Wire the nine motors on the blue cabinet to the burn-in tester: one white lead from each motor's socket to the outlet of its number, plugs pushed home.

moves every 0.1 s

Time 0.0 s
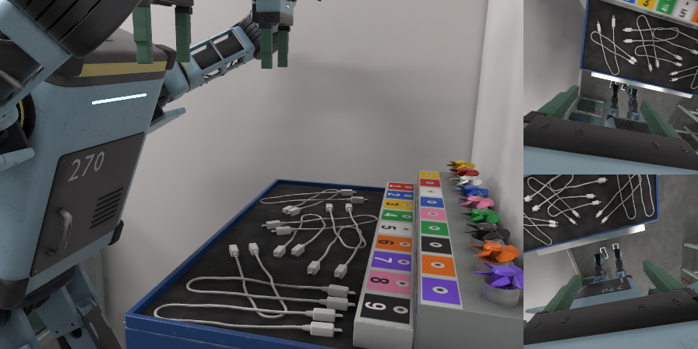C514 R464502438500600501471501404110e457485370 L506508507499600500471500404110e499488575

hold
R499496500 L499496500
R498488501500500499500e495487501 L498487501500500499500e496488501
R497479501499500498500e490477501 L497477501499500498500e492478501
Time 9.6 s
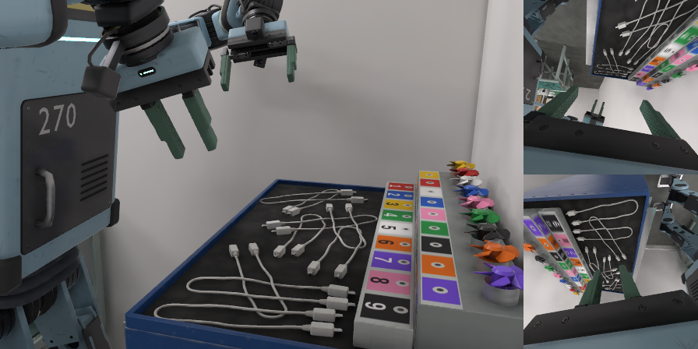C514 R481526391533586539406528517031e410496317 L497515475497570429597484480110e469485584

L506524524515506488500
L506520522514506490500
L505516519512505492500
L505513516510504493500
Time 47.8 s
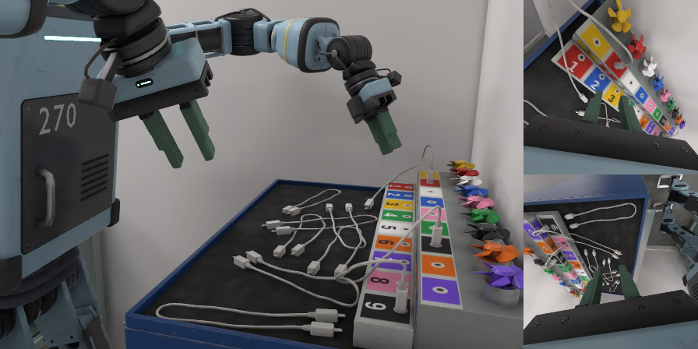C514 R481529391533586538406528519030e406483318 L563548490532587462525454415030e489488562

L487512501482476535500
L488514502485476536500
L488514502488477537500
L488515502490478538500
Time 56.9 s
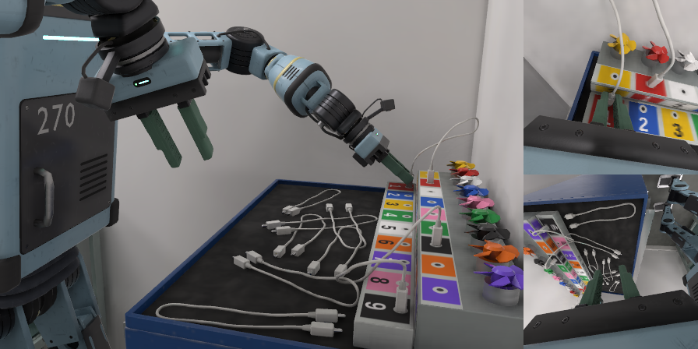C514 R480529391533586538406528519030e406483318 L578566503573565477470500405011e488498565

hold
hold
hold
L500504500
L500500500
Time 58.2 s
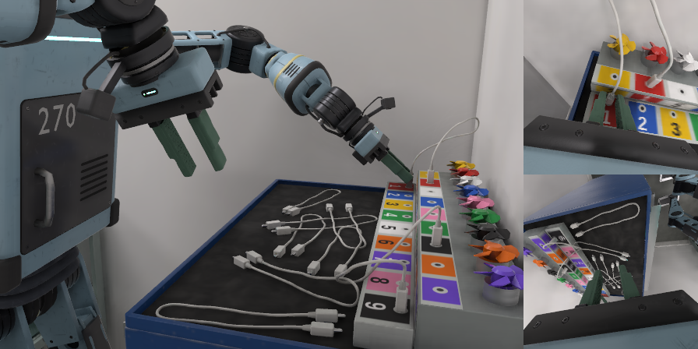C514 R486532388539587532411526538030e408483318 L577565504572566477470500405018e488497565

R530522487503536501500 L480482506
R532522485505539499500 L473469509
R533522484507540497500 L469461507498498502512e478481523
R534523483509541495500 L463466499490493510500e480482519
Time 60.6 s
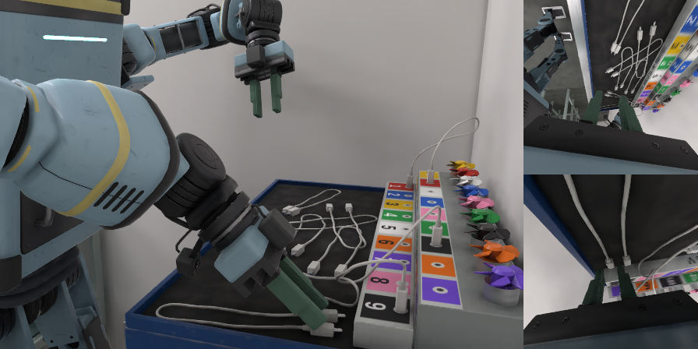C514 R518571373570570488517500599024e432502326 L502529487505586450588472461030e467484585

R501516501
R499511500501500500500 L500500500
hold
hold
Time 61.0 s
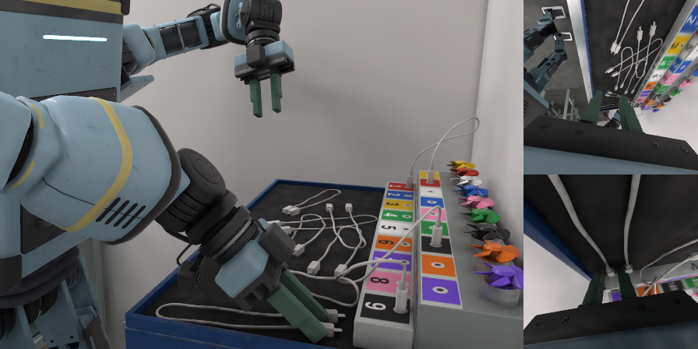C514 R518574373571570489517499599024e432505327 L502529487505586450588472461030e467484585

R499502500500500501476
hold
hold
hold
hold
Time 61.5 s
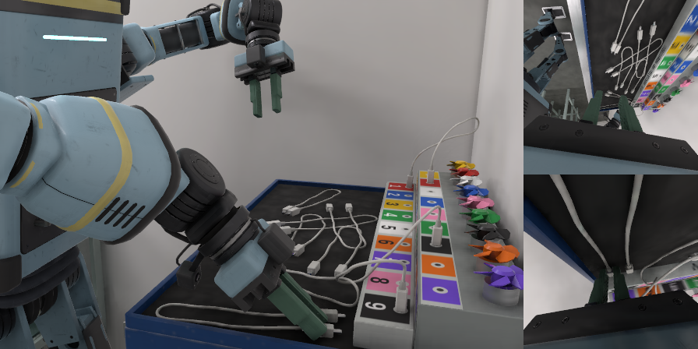C514 R518574373570570488518499598011e432505327 L502529487505586450588472461030e467484585

hold
R497489502
R493475503500499500500
R492460502496497500500e492476495
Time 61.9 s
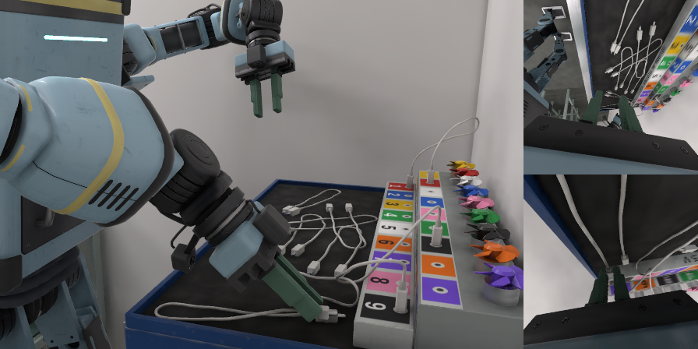C514 R516567374570570489516500599011e431502326 L502529487505586450588472461030e467484585

R493455502491493501500e494470497
R500460501482484503500e499469502
R509470500473475505500e504469507
R515478499468470506500e509470511
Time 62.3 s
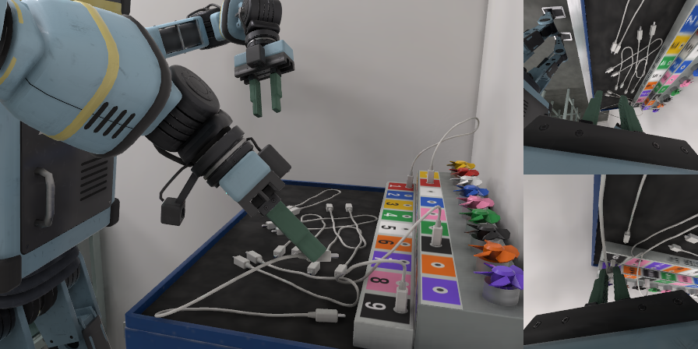C514 R516552374570570487493525597011e430489326 L502528487505586450588472461030e467484585

R517483498468469506500e510472513
R517487498468469507500e510476513
R517486498468470506500e508485510
R517489498468470506500e508488510
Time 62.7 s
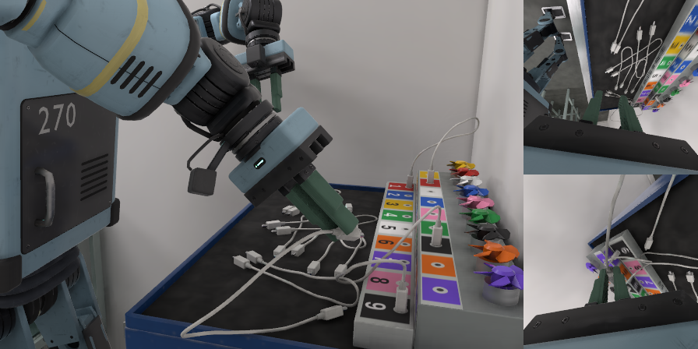C514 R524544373569571485446565554011e434479331 L502528487505586450588472461030e467484585

R517491497468469507500e508493508
R517491498468469507500e508495508
R517494498468469508500e509497508
R517494498468469508500e509496509
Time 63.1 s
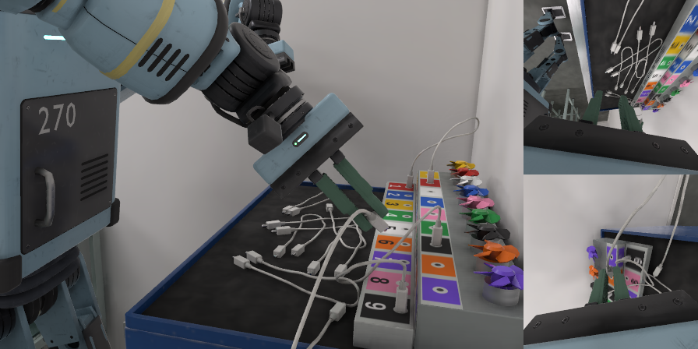C514 R532540372568571482427568489011e438476335 L502528487505586450588472461030e467484585

R517497498468469508500e510498509
R517499498469469508500e510499509
R517500498469469508500e510500509
R516501499469469508500e510501510
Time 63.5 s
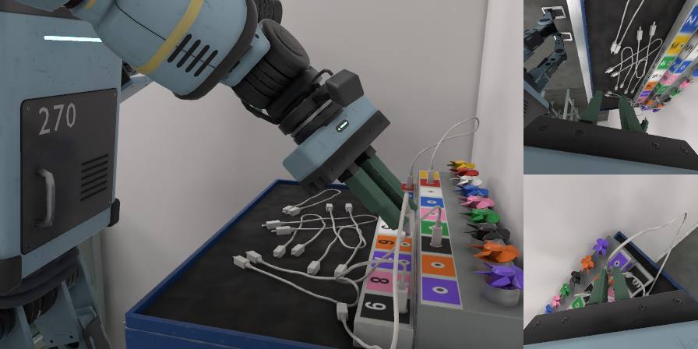C514 R539540372568571481436544437011e443476340 L502529487505586450588472461030e467484585

R516504498469470509500e511504509
R515510498472472508500e512506510
R512520499477477507500e511514506
R507520500487487503500e507515502
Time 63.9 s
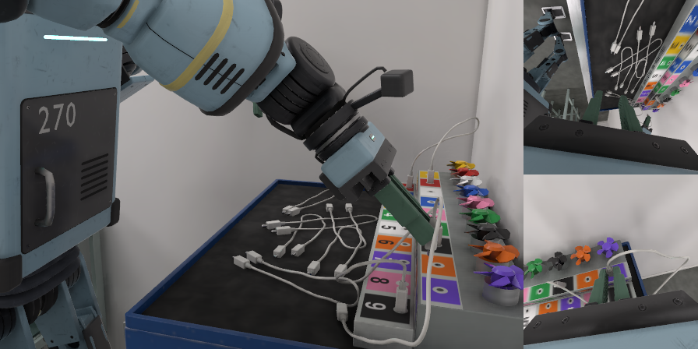C514 R545546371567571479468501405011e448479343 L502528487505586450588472461030e467484585

R501523500496496501500
R500513500
hold
hold
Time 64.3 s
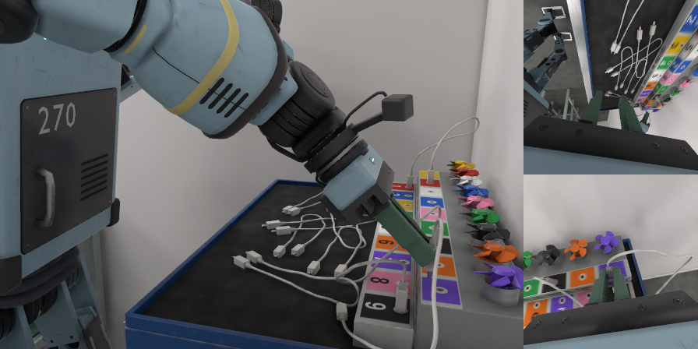C514 R545550371567571479470500405011e449483343 L502528487505586450588472461030e467484585

hold
hold
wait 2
R504502499
R508504497
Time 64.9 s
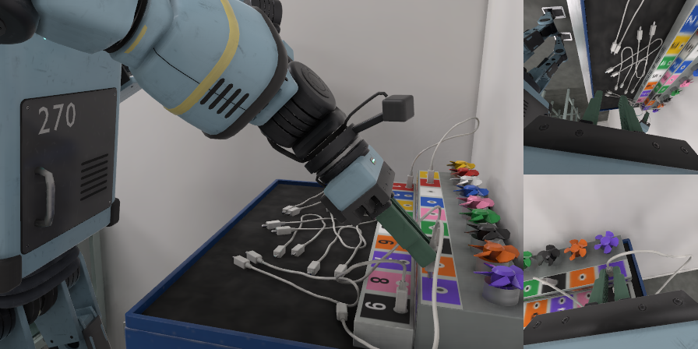C514 R546551371567571479470500405011e449483344 L502529487505586450588472461030e467484585

R507505498
R504504499
R502506500500499500500
R500508500
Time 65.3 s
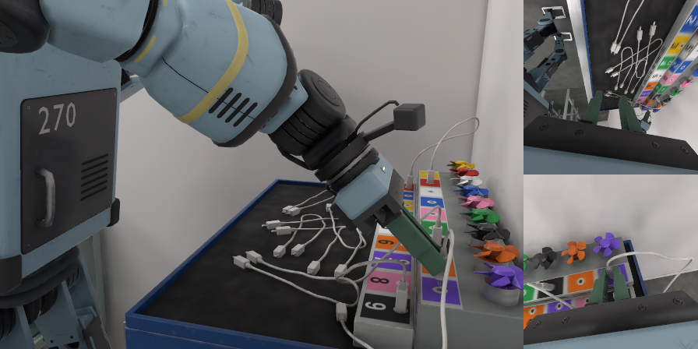C514 R548553370567571479470500405011e451485345 L502529487505586450588472461030e467484585

R500509500
R500509500
R500510500
R500512499
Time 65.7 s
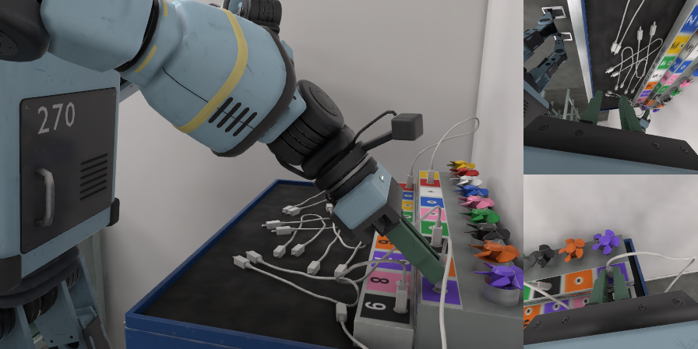C514 R548555370568570479470500405011e451486345 L501529487505586450588472461030e467484585

hold
hold
hold
hold
R499503499
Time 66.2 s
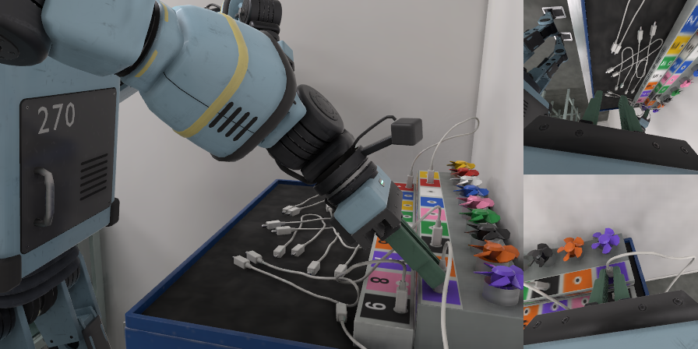C514 R548556370568570479470500404011e451487345 L502529487505586450588472461030e467484585

R499500499
hold
R499499500
hold
hold
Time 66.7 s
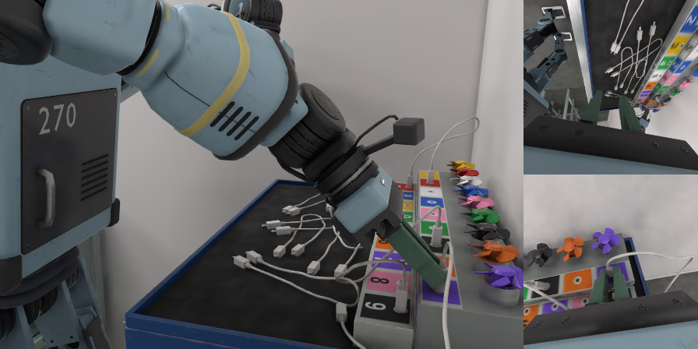C514 R549556370568571479471500404011e451487345 L502529487505586450588472461030e467484585

R499499500500501501515
R499499500500500500507
R499499500500500500500
hold
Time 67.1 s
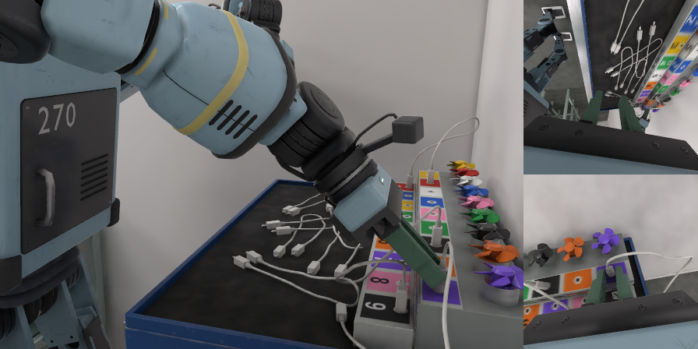C514 R548556370567571479470500405018e451486345 L502528487505586450588472461030e467484585

R495495501
R486485504
R477472507
R470462508
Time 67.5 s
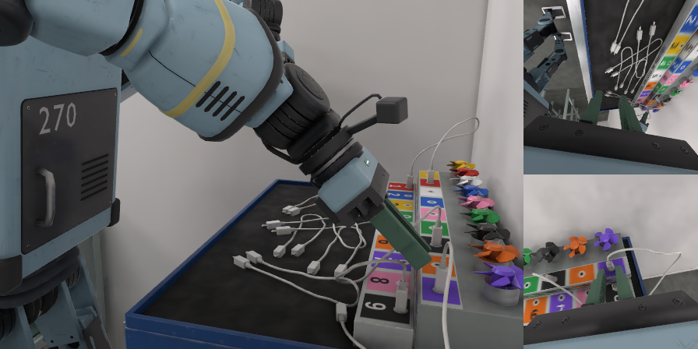C514 R543549372567571479470500405018e447482342 L502529487505586450588472461030e467484585

R469466508508504501500
R473483505524510502500e475495479
R477501502536516504500e474509475
R479514500541519507500
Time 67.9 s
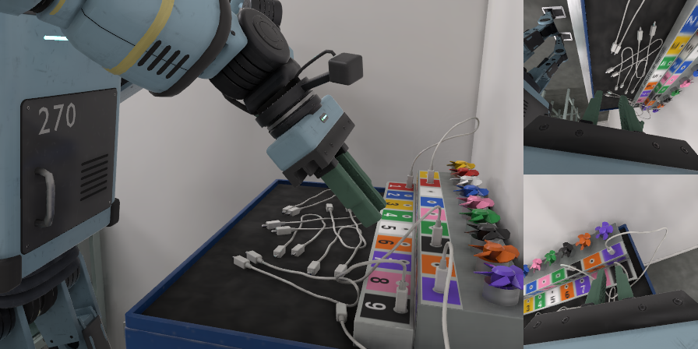C514 R530541374564577493457528414018e436479333 L502529487505586450588472461030e467485585

R479519500542520509500
R479521501542521512500
R480519501540521514500
R480519501539520516500
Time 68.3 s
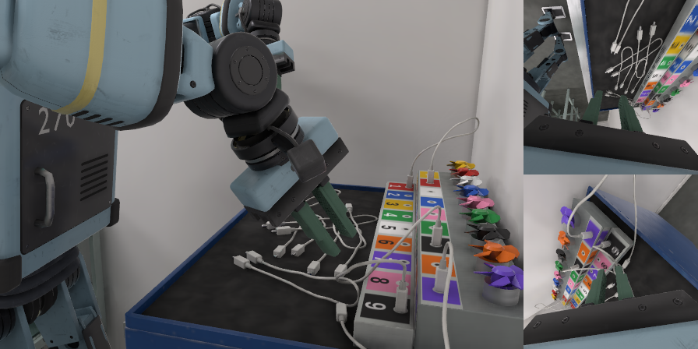C514 R522548375555581521433558454018e426490324 L502529487505586450588472461030e467484585

R481519500539520519500
R482520500538519522500
R489521502534517522500
R500524504528514520500
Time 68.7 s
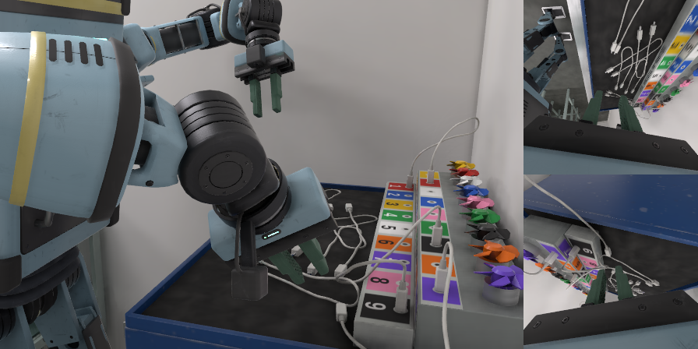C514 R514558375542572555410541516018e420502320 L502528487505586450588472461030e467484585

R510523506519509514500e516519508
R516520506509504506500e519513510
R515512504
R507506502500500500500
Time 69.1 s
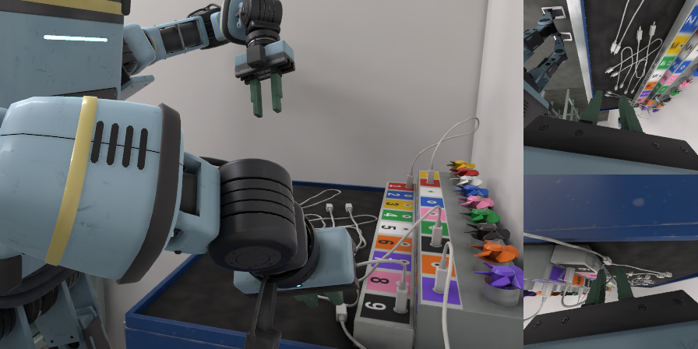C514 R520566377539566565408526529018e427508324 L502529487505586450588472461030e467484585

hold
R500500500
hold
R502502501
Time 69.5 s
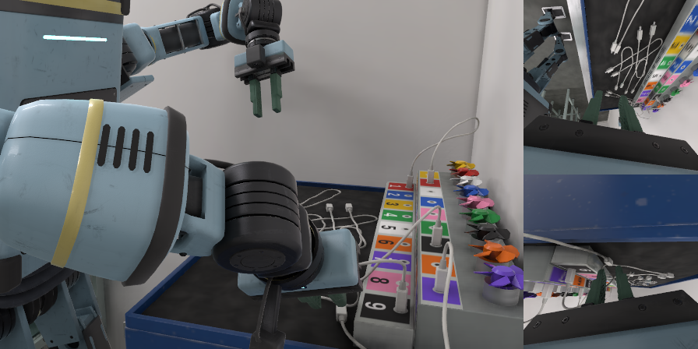C514 R520566377539566565408526529018e427508324 L502529487505586450588472461030e467484585

R504505504
R505507506
R506507506
R505506506
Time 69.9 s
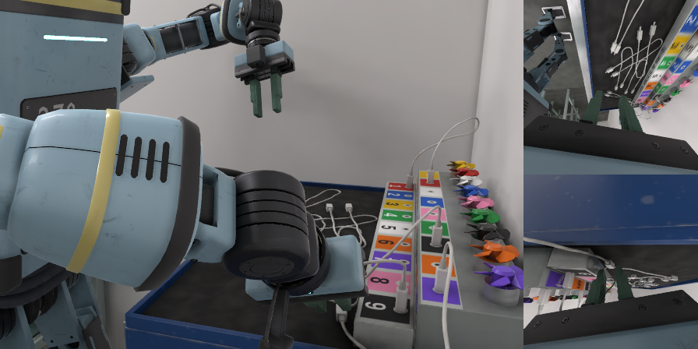C514 R522569378539566564408526529018e430510326 L502529487505586450588472461030e467484585

R503504504
R502503502
hold
hold
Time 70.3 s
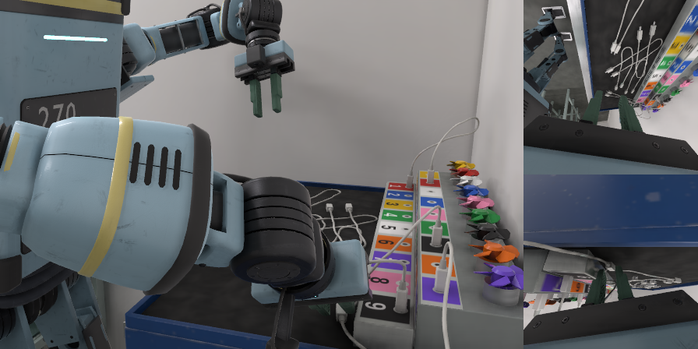C514 R524570380539566564408526529018e431511327 L502529487505586450588472461030e467484585

hold
R502502502
R503504504
R503505505
R502504504500500499500
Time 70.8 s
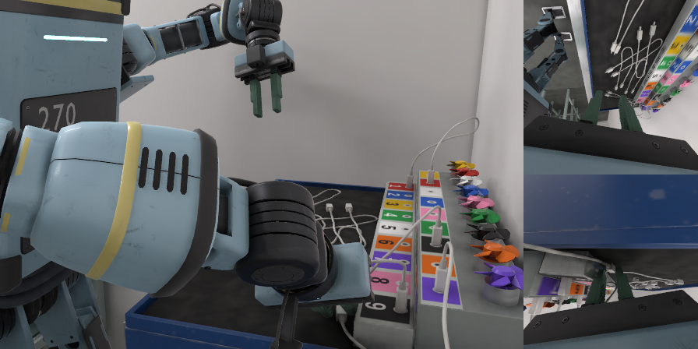C514 R524571381539566564408526529018e433511328 L502529487505586450588472461030e467484585

R502504504
R502503504
R501503503500500500482
hold
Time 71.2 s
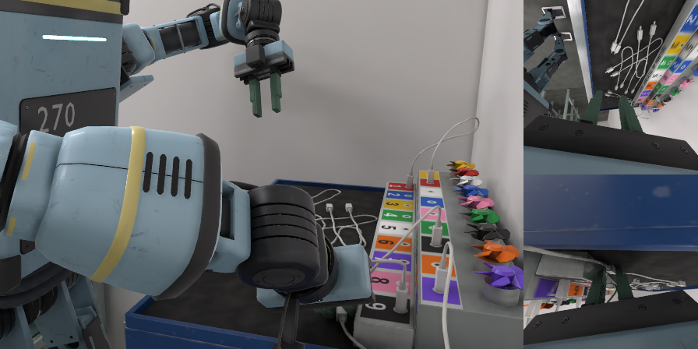C514 R525572382539566564408527529018e433512328 L501528487505586450588472461030e467484585

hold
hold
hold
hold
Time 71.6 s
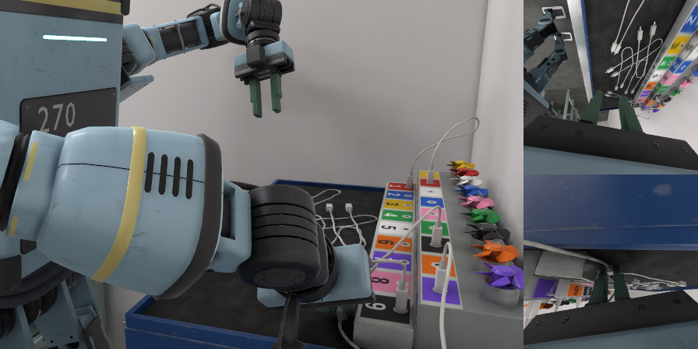C514 R525572383540565564408527529011e433512328 L502529487505586450588472461030e467484585

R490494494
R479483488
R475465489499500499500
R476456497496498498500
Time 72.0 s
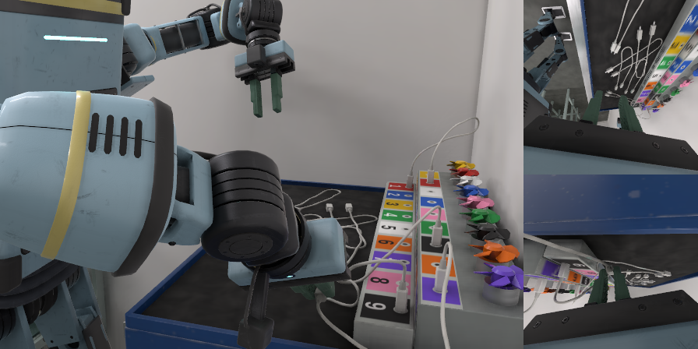C514 R517562379540566563409529529012e425507323 L502528487505586450588472461030e467484585

R488460509485492490500e490466494
R502469520473486482500
R512477526466483478500
R517480526463481477500
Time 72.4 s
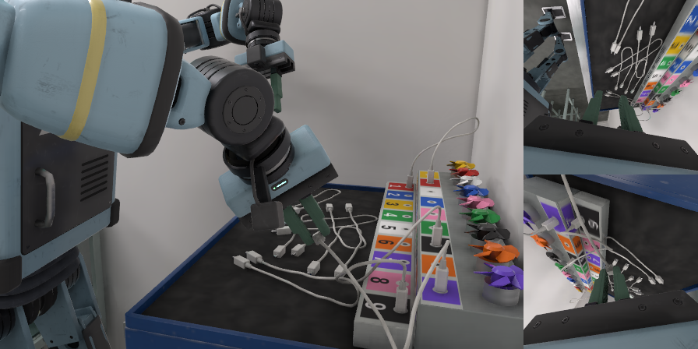C514 R517550386547576546415553498011e427492324 L502529487505586450588472461030e467485585

R519486525461480480500
R520490524460480482500
R521494524460480485500e538471542
R523498524458479487500e540473550
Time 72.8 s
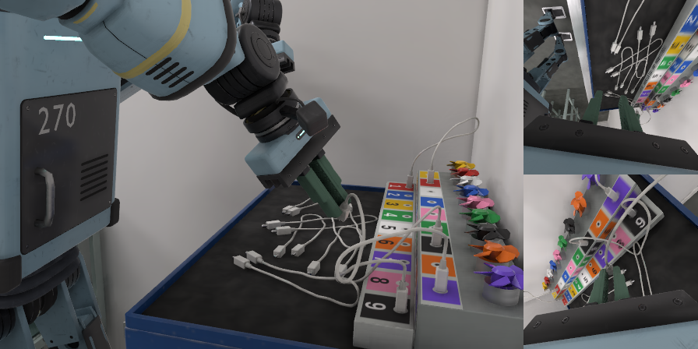C514 R527545399559580510444550434011e442478338 L502528487505586450588472461030e467484585

R524502523457479490500e540478557
R525508522458481493500e538487561
R528514517465485495500e533500555
R527523510475490498500e527521537
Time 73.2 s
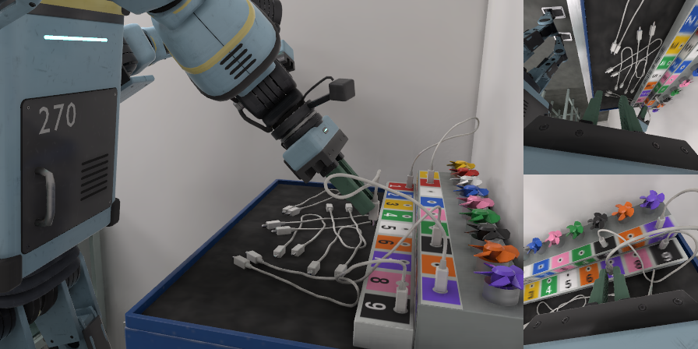C514 R539550408567572482467507406011e458472363 L502529487505586450588472461030e467484585

R522528502486495500500e519529519
R516522497
R508513496
hold
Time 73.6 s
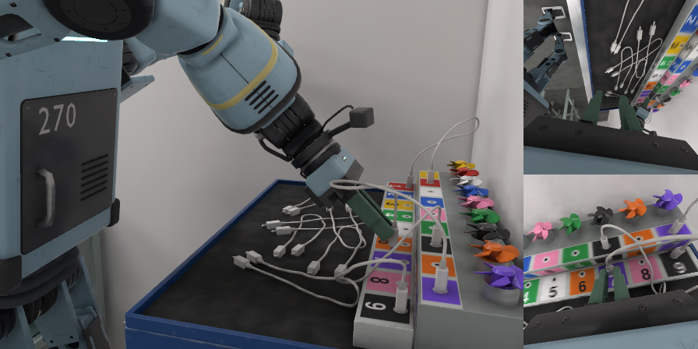C514 R545558407568570478470499405011e464481368 L502529487505586450588472461030e467484585

hold
R500501500
hold
R506503498
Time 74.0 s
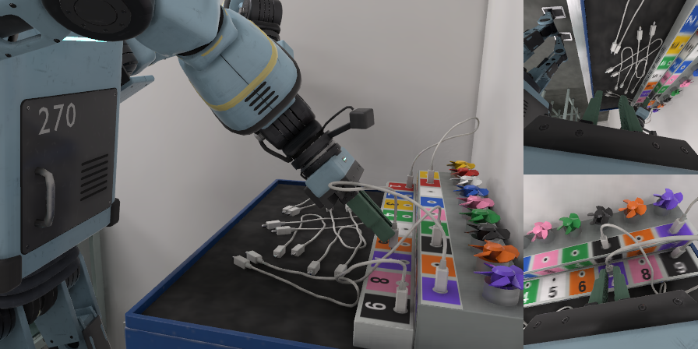C514 R545558407568570478470499405011e464481368 L502529487505586450588472461030e467484585

R510505497501500499500
R509506498
R506505498
R503506499
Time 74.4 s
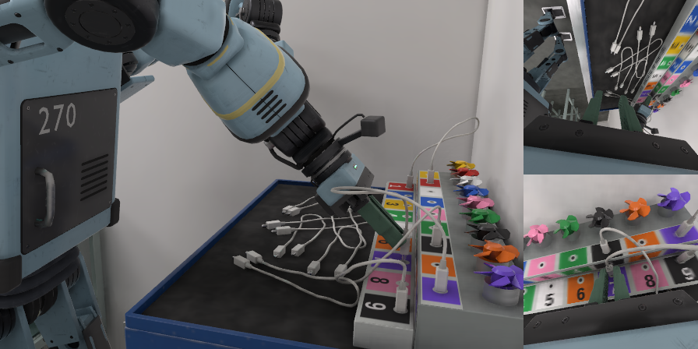C514 R548560406568570479470500405011e465484369 L502529487505586450588472461030e467484585

R500507500
R499508501
R499510500
R499512500
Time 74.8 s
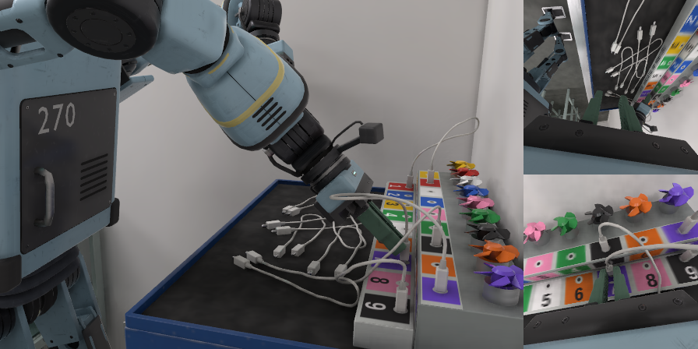C514 R548562406569569478470500405011e465486369 L501528487505586450588472461030e467484585

R500513500
hold
hold
hold
R499504499
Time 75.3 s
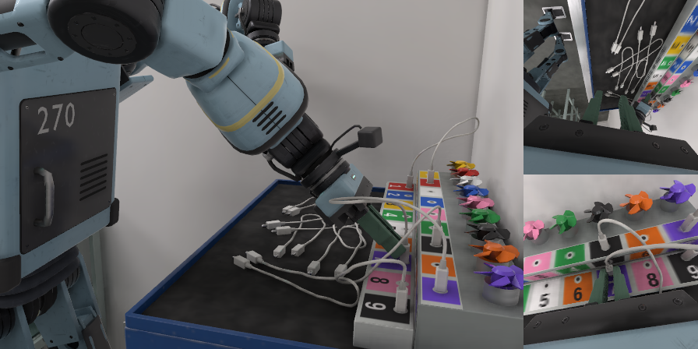C514 R548563406570568478470500405011e466487369 L501529487505586450588472461030e467484585

R499501499
R499500499
hold
hold
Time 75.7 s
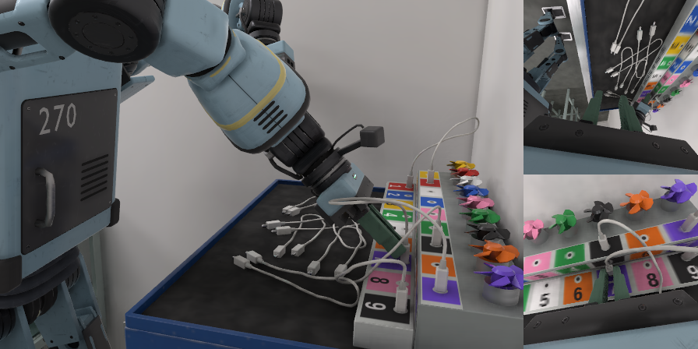C514 R548563406569570479470500405011e466486369 L502529487505586450588472461030e467484585

hold
R499500500500500501514
R499500500500500501507
R498498500
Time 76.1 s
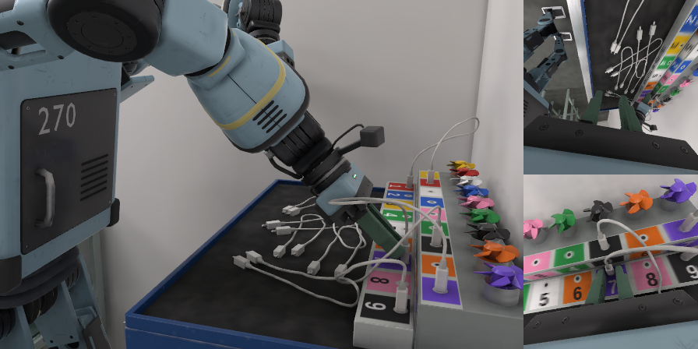C514 R548563406568570479470500405018e465486369 L502528487505586450588472461030e467484585

R491490503
R483480505
R477469507
R475464510502502500512
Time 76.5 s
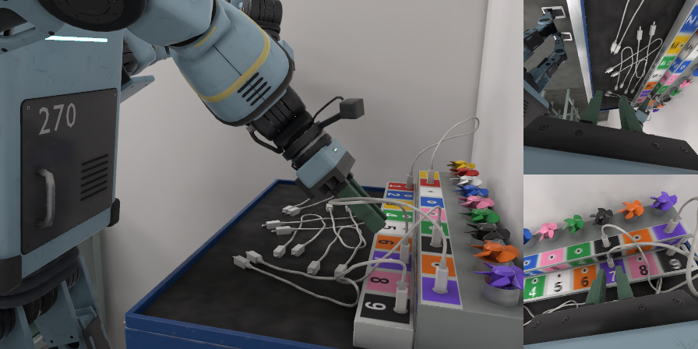C514 R540552409568570479470501405018e463479366 L502528487505586450588472461030e467484585

R484473523514507502500e494484498
R496487537526512504500e501501503
R503499545532516505500e508515506
R505504547534518506500e510521508
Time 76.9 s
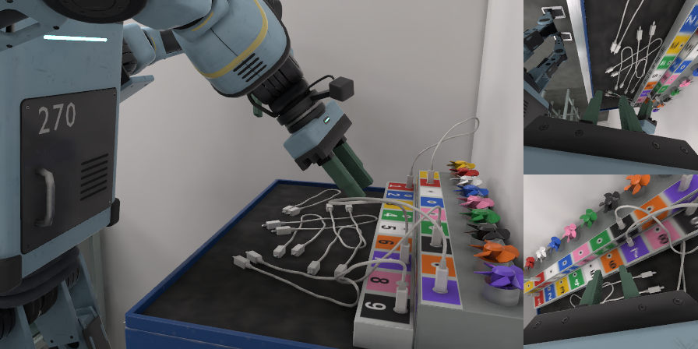C514 R538548425562578496452534419030e462478367 L502529487505586450588472461030e467484585

R505507546534518508500
R505503547533518509500
R504506547532518511500
R505506548532519513500
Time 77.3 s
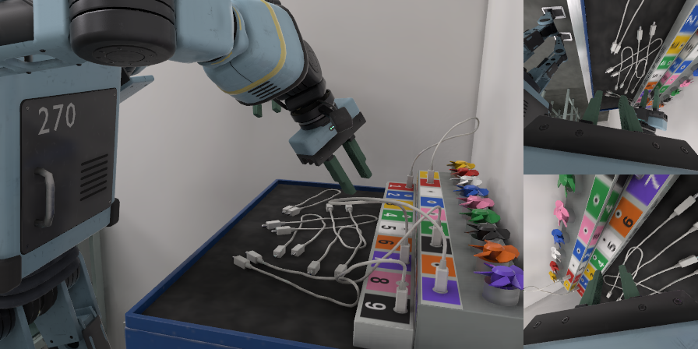C514 R541550445552583521427556461030e467489372 L502529487505586450588472461030e467484585

R505505546530519514500
R505504546530518516500
R505504546529518517500
R504504546528518519500
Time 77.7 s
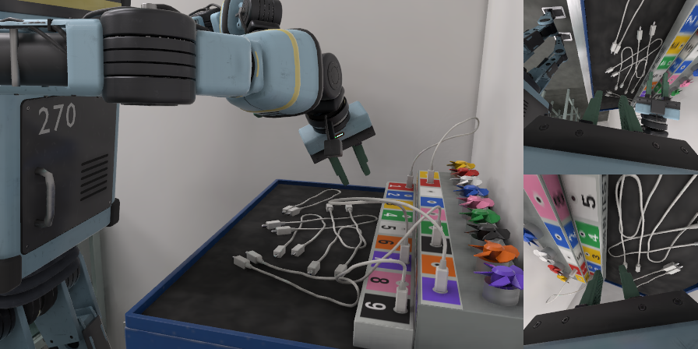C514 R543552466541579545410542508030e470501381 L502529487505586450588472461030e467484585

R504504547527518521500
R505506545526516521500
R504514538521513518500
R502522527516510514500
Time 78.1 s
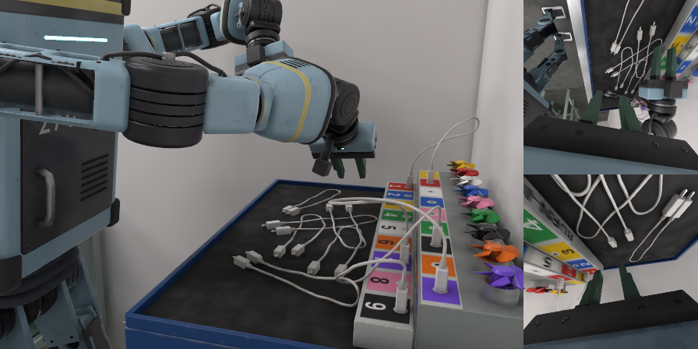C514 R545555482531572563407509536030e471513396 L502529487505586450588472461030e467484585

R501524515509505508500
R501523505
R500513500
R500505499
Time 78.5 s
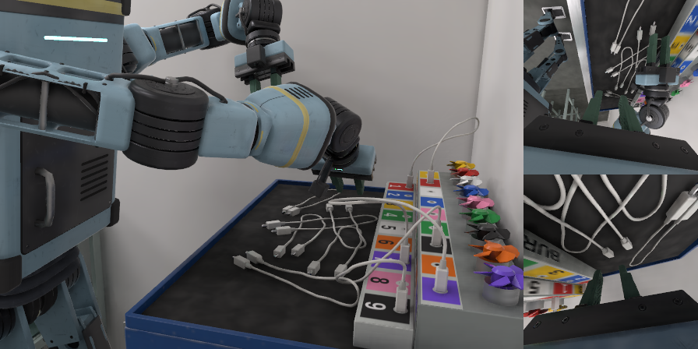C514 R545564486529568567408499540030e470520401 L502529487505586450588472461030e467484585

hold
hold
R499507500502500499496
R499514500504499498500
R499518500503499498500
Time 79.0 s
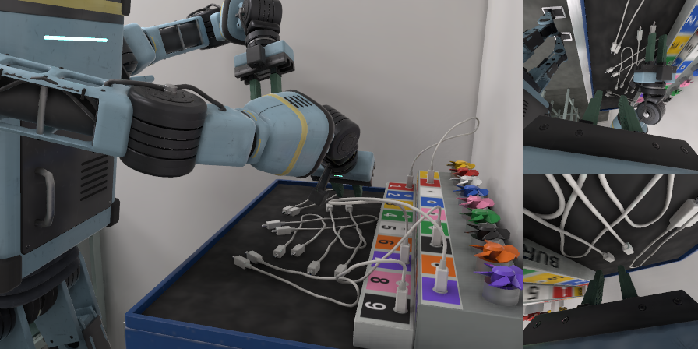C514 R545568486530566569408500540026e469523400 L502529487505586450588472461030e467484585

R500517501503500499500
R499515501
R499512500
R500506500
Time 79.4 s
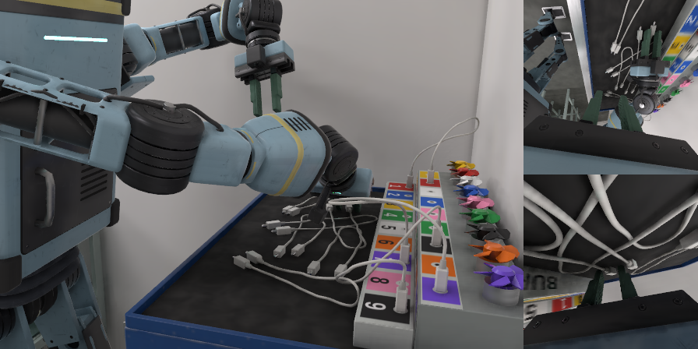C514 R545574486530564571408500540026e468528401 L502529487505586450588472461030e467484585

hold
hold
R500503500499500500474
hold
